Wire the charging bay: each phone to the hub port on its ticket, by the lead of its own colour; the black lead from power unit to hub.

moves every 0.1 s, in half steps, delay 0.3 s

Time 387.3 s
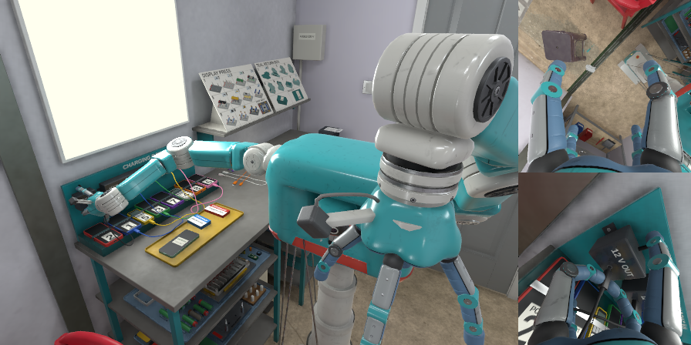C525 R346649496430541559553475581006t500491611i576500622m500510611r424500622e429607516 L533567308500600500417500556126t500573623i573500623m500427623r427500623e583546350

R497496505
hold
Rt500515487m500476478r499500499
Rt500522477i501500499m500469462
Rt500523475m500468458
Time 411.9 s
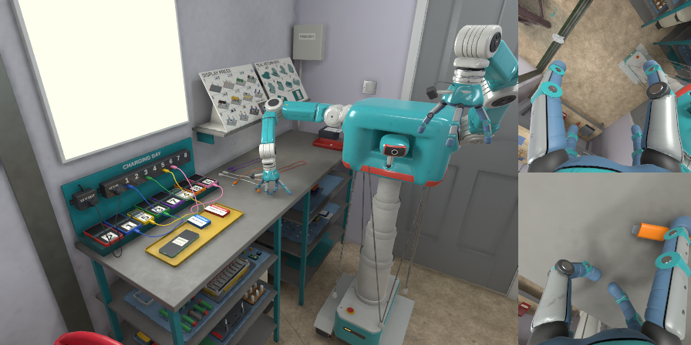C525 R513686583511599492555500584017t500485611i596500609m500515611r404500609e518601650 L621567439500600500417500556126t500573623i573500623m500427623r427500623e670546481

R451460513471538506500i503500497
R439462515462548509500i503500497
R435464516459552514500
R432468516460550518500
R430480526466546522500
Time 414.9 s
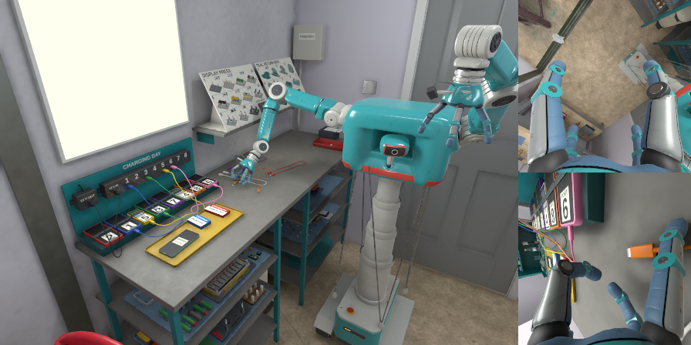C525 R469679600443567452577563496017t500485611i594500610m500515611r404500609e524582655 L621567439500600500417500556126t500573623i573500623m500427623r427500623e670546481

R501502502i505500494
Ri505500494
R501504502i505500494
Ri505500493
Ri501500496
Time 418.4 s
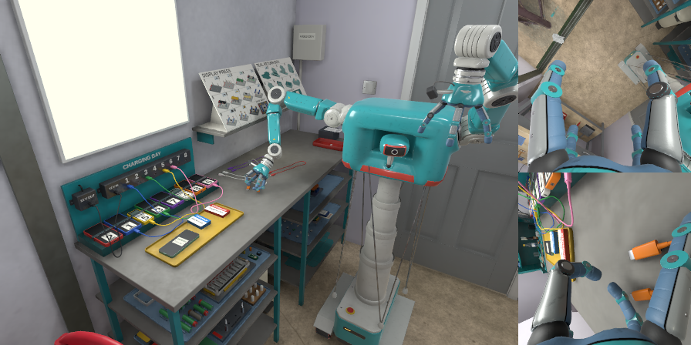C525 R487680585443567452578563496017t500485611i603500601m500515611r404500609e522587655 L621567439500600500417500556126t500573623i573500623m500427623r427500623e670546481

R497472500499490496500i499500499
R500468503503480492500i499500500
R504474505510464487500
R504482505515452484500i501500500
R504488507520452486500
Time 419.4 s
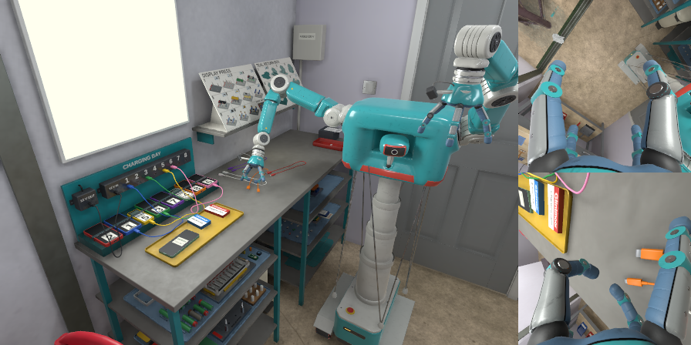C525 R488673586481582446577546543024t500481611i596500609m500519612r404500609e525573652 L621567439500600500417500556126t500573623i573500623m500427623r427500623e670546481

R507492508531434502500
R507492508529432506500
R503494510528430511500
R499498514520428511500
R495500515515426511500e491518492
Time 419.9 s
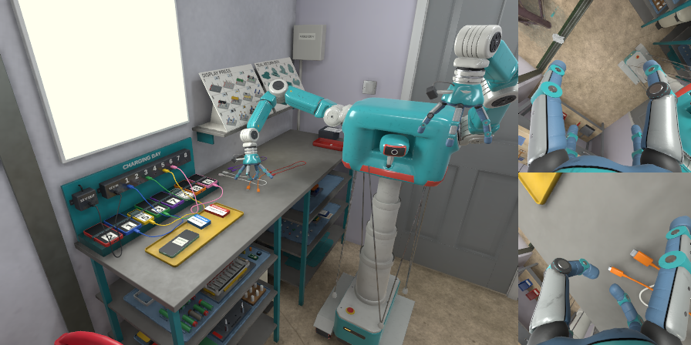C525 R490671588508595469537526589025t500481611i596500608m500519612r404500609e523579652 L621567439500600500417500556126t500573623i573500623m500427623r427500623e670546481

R492502518509424511500
R489504520506422510500
R487508522505422509500
R487508522502422509500
R487506522501422510500
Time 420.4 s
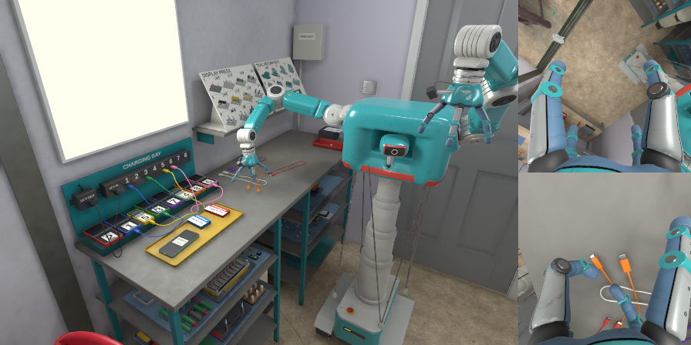C525 R489672593511599492466511594025t500481611i596500608m500519612r404500609e520585650 L621567439500600500417500556126t500573623i573500623m500427623r427500623e671545480

R485504523499422511500
R487504519498426510500
R489506518498434507500
R492504515498448507500
R494500511498466504500
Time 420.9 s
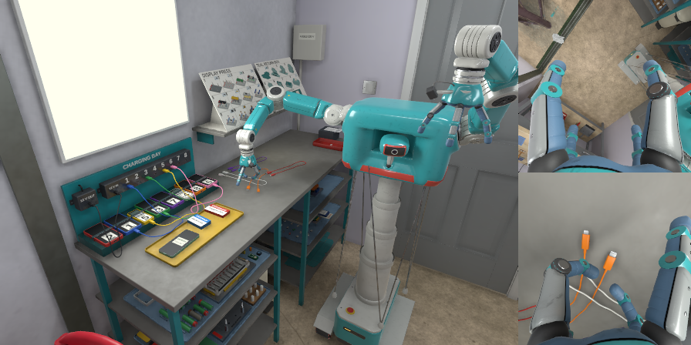C525 R484674599504600499411504546025t500481611i596500608m500519612r404500609e520586650 L621567439500600500417500556126t500573623i573500623m500427623r427500623e671545480

R500498506498484501500
hold
R500498500500500500500
hold
hold
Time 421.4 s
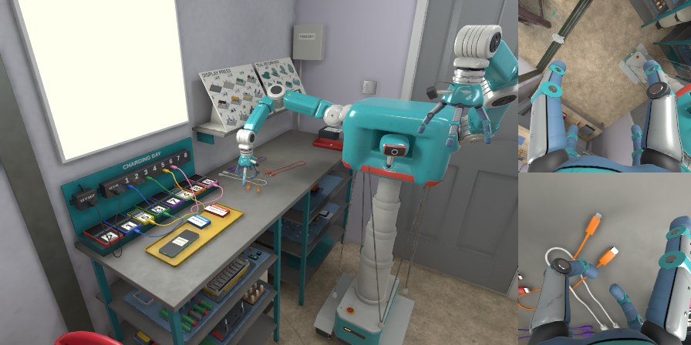C525 R483675601500600499401501513025t500481611i596500608m500519612r404500609e520585651 L621567439500600500417500556126t500573623i573500623m500427623r427500623e671546480

R502516496501508502500t500499500m500501500
R503534492501516502500t500498500m500502500
R502544490500518500500
R499544490501516502500
R502538493503510500500
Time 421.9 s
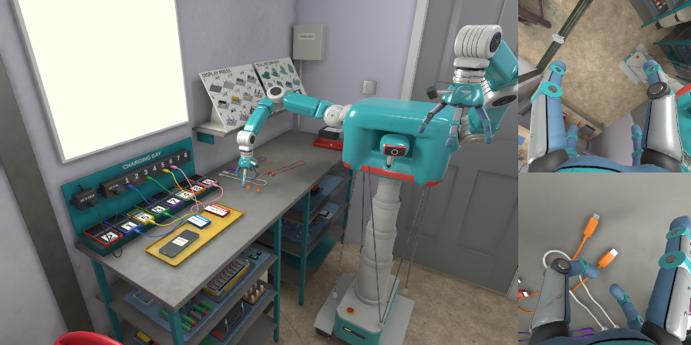C525 R483678600500600499402500517025t500481611i596500608m500519612r404500609e520586651 L621567439500600500417500556126t500573623i573500623m500427623r427500623e671545480

R502528499
R501516502
R503508503
R501502502
hold
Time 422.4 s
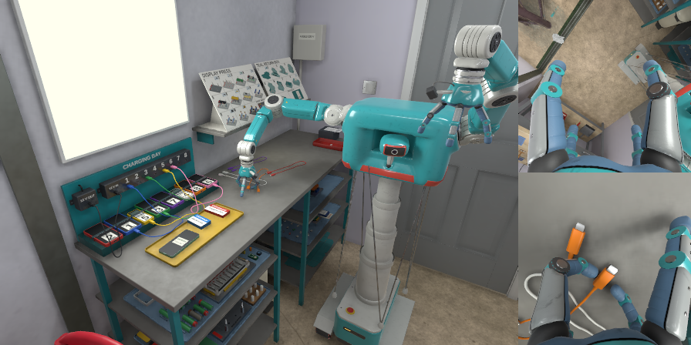C525 R483688598500600501404500527028t500479611i596500608m500521612r404500609e518597649 L620567439500600500417500556126t500573623i573500623m500427623r427500623e671545480

hold
R501496502t500504500m500496500
R501492502t500505500m500495500
Rt500505500m500495500
Rt500504500m500495500
R501496502t500504500m500495500
Rt500504500m500495500
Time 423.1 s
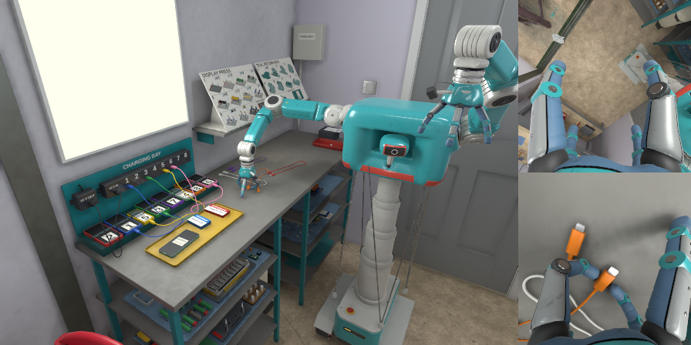C525 R483688598500600501404500527023t500482611i596500608m500518611r404500608e518597649 L620567439500600500417500556126t500573623i573500623m500427623r427500623e671546480

Rt500504500m500495500
Rt500500499m500498499
Rt500502498i498500502m500495496r501500501
Rt500505496i495500504m500491493r504500504
Rt500506495i495500504m500491493r505500504
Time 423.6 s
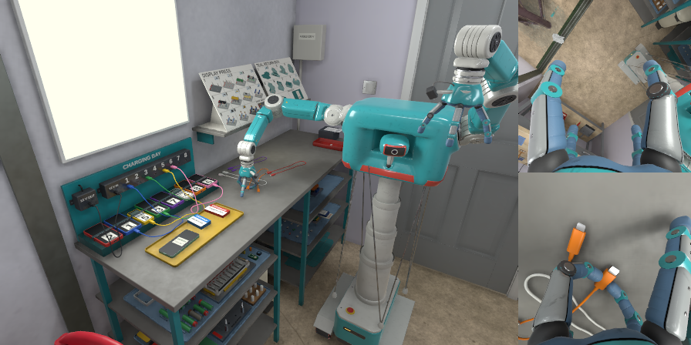C525 R483688598500600501404500527012t500487612i596500608m500513612r404500608e518597649 L621567439500600500417500556126t500573623i573500623m500427623r427500623e671545480

Rt500507495i495500504m500491494r506500505
Ri495500504r505500504
Ri495500504r505500504
R500490497i494500504r505500504
R499480493498504501500
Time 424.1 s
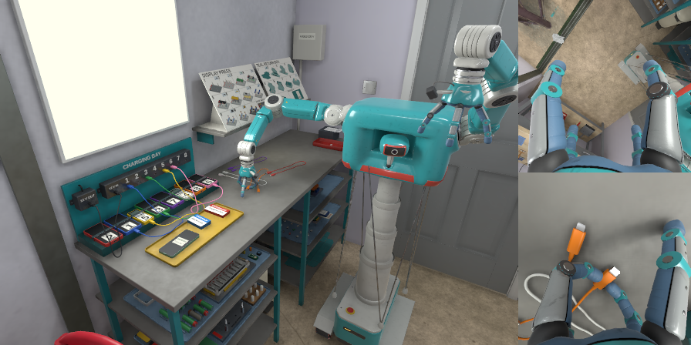C525 R483688598500600501404500527011t500487611i591500612m500512611r408500612e518597649 L621567439500600500417500556126t500573623i573500623m500427623r427500623e671546480

R498472486498512501500t500506496i494500504m500490494r503500502
R498466476500520500500i494500503
R496464464500536500500
R493466456500552500500
R492470451499564498500i496500502r501500501
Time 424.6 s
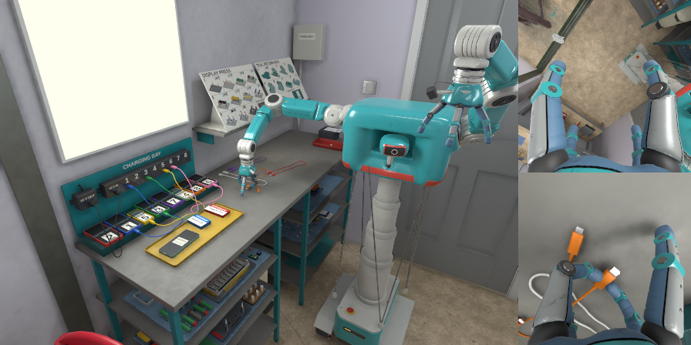C525 R483685597499600500405500531011t500487611i584500618m500512611r414500617e518595649 L621567439500600500417500556126t500573623i573500623m500427623r427500623e671545480

R491472450499568498500
R492474451500564500500
R493476456500560500500i498500501r500500499
R494480466500548500500
R496486477500532500500
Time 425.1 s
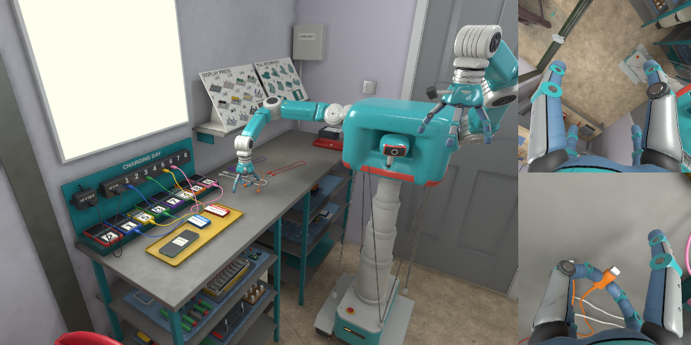C525 R481677584500600499431501572011t500487611i577500621m500512611r416500618e515599643 L620567439500600500417500556126t500573623i573500623m500427623r427500623e671545480

R499492490500516500500
R502496499
hold
hold
B501500500
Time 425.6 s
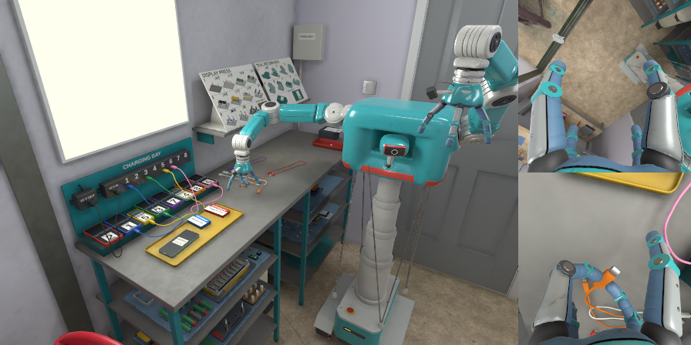C525 R479673576500600500463500593011t500487611i576500622m500512611r419500620e513602638 L620567439500600500417500556126t500573623i573500623m500427623r427500623e671545480

B510500500
B524500500
B536500500
B541500500
B537500500
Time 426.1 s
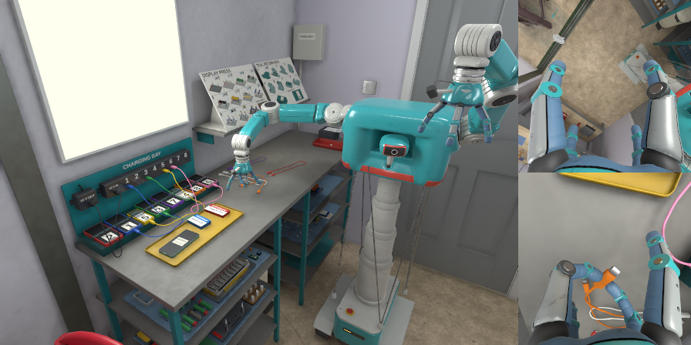C525 R478672574500600499463501593011t500487611i576500622m500512611r419500620e512602636 L620567437500600500417500556126t500573623i573500623m500427623r427500623e670545479

B524500500
hold
hold
hold
hold
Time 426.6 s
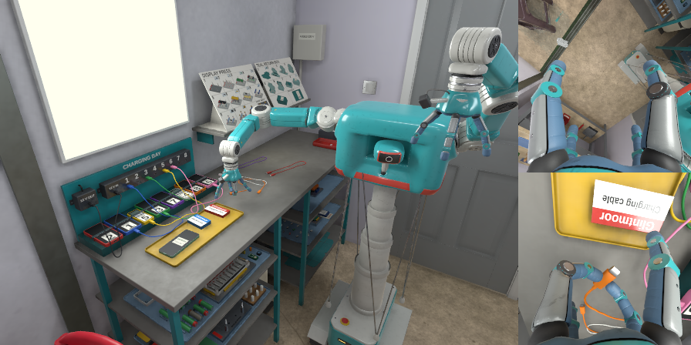C525 R468673559500600500463500593011t500487611i576500622m500512611r419500620e502602622 L609568421500600501417500556126t500573623i573500623m500427623r427500623e660546464

hold
hold
hold
R495476510495508512500
R486452515492516525500
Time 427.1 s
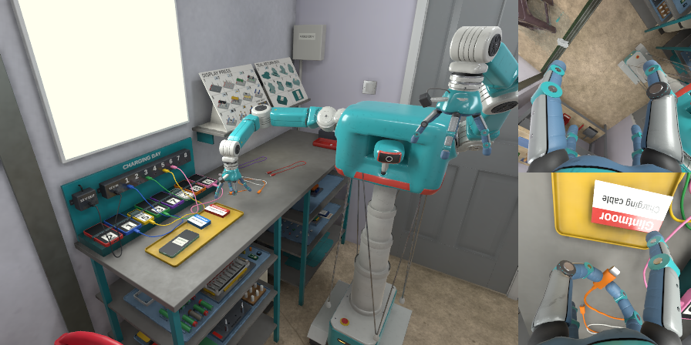C525 R468673559500600500463500593011t500487611i576500622m500512611r419500620e502602621 L609568421500600500417500556126t500573623i573500623m500427623r427500623e659546463

R476424524490526540500
R468410533487536553500
R459414538490544559500
R451428542496550556500
R443442541502556554500
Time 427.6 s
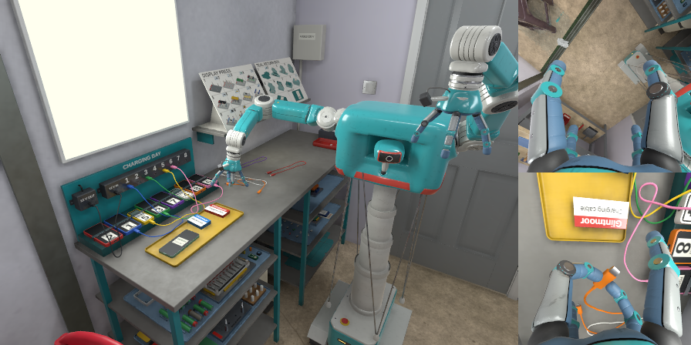C525 R463661563476597495477499597011t500487611i576500622m500512611r419500620e504592627 L609567422500600500417500556126t500573623i573500623m500427623r427500623e659546464

R437454543507558554500
R434458546512556553500
R431462549517550551500
R427468553520538548500
R423474555523526546500
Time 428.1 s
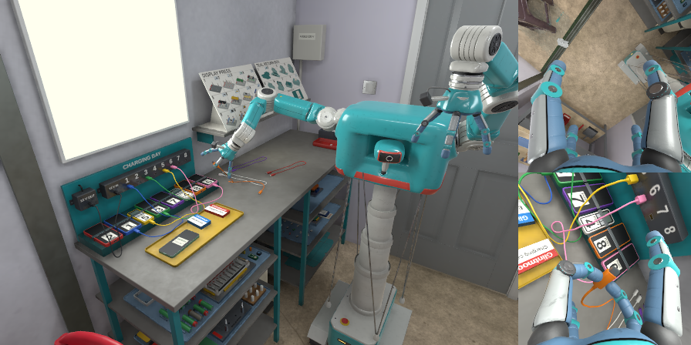C525 R447644575432571519526499597011t500487611i576500622m500512611r419500620e507584631 L609567422500600500417500556126t500573623i573500623m500427623r427500623e659546464

R422476557524516543500
R427480553523510539500
R442484540518506530500e491516484
R461490525511504519500e492498481
R480492514506502510500e494492487
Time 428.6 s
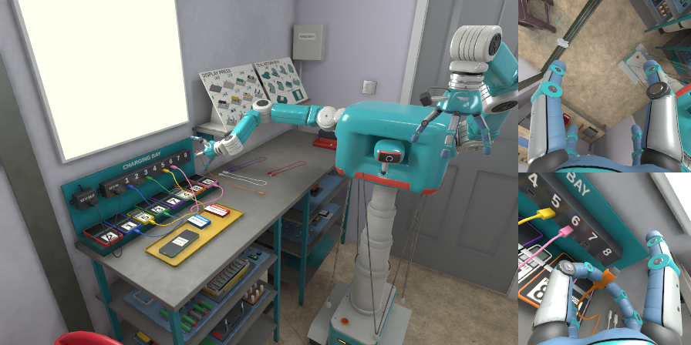C525 R426635590419532549552500585011t500487611i576500622m500512611r419500620e503597624 L609567422500600500417500556126t500573623i573500623m500427623r427500623e659545464

Re499494496
Le496506501
hold
hold
hold
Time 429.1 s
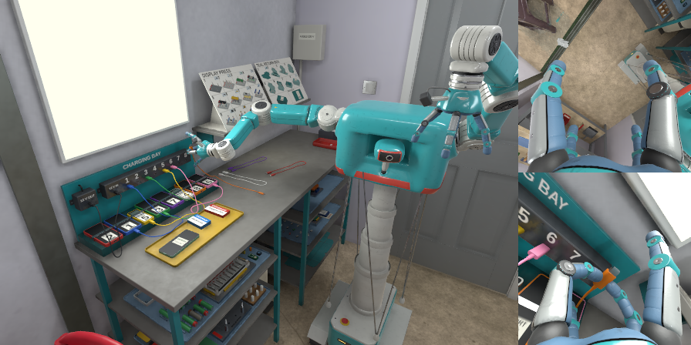C525 R418633594417517554554500584011t500487611i576500622m500512611r419500620e501598621 L609567422500600500417500556126t500573623i573500623m500427623r427500623e660545463

hold
hold
Ri505500497r497500498
Ri506500497
Ri506500497
Ri506500496
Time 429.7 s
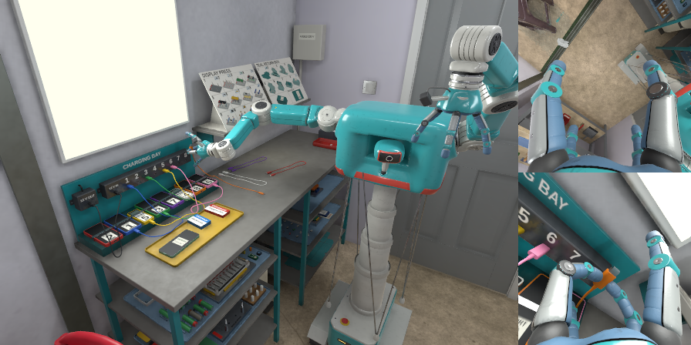C525 R418633594417517554554500584011t500487611i576500622m500512611r419500620e501598621 L609567422500600500417500556126t500573623i573500623m500427623r427500623e659546464

Ri506500496
Ri506500496
Ri506500496
Ri506500496
hold
